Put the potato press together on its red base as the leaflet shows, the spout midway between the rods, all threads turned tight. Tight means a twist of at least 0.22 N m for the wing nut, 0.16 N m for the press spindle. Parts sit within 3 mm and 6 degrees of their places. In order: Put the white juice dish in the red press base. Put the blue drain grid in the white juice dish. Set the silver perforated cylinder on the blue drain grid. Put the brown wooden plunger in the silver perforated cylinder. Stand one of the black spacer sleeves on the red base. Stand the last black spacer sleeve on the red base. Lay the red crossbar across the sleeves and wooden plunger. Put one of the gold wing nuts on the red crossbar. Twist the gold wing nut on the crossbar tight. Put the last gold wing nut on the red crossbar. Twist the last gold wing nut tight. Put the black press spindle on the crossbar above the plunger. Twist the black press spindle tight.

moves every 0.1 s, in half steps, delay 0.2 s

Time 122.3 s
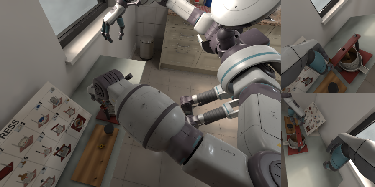C551 R463602434501600499413500450042t521527653i530589654m506589654e544574543 L453636341499600501575501434005t529459652i523421655m509446585e559581251

hold
Lm500500502
Lt492502500
Lm500500501
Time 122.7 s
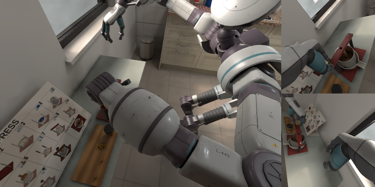C551 R463602434501600499413500450042t521527653i530589654m506589654e544574543 L453636341499600501567502426006t530460653i523421655m509446590e558582251

L503500503499494499500t492503500i500501499m500500501
L503498506500480500500t492504500i500499499m499500502
L503496506500468500500t492506501i500498500m499500502e507496496
L503494503500464500500i500498500m500500502
L503482500500472500500t495504500i500498500
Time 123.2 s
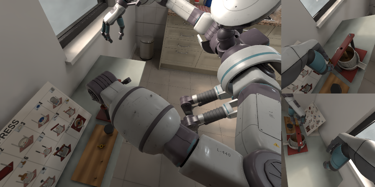C551 R462602434501600499413500451042t521527653i530589654m506589654e544574543 L453636342500600501574501433009t527462653i523420655m509446591e559581251

L501464499500486500500t497501500i500501500m500500501
L499452496500490500500t499503500i499497500
L497454489500484500500t500505500i499494500
L498476473500476500500t501508500i499491500
